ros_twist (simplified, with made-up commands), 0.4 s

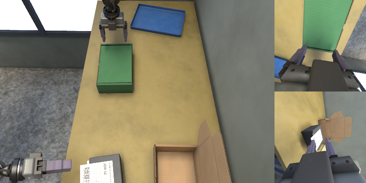R 360 -486 128, 92 17 -35, 35 2 94, 34. L 471 83 143, 0 -7 -100, -100 -4 0, 90. Base. Camera 591 -599 800, -1 51 -86, 100 2 0

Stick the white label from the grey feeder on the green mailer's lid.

right_twist: {linear: {x: -0.023, y: -0.064, z: -0.010}, angular: {x: -0.06, y: -0.25, z: -0.03}}
right_gripper: {position: 0.034}
left_twist: {linear: {x: 0.000, y: 0.000, z: 0.000}, angular: {x: 0.00, y: 0.00, z: 0.00}}
left_gripper: {position: 0.090}
cmd_vel: {linear: {x: 0.000, y: 0.000}, angular: {z: 0.000}}
